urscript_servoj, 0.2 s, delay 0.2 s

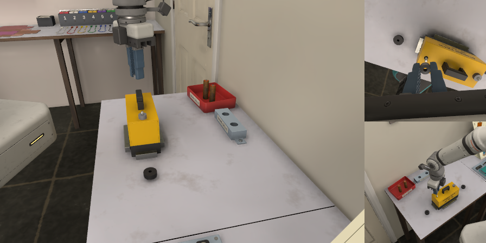R joints -43 15 123 0 43 -7, 362 285 972, 0 0 -100, 77 -63 0, 16. Torso joints 493. Base. Camera 605 -312 1182, -18 86 -49, 98 20 -1
servoj([-0.7591, 0.2545, 2.1410, -0.0044, 0.7503, -0.1221])
rq_move(219)
set_torso([0.493])
set_base([0.000, 0.000, 0.0000])

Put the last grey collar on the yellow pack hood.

servoj([-0.7557, 0.2504, 2.1453, -0.0071, 0.7532, -0.1239])
rq_move(255)
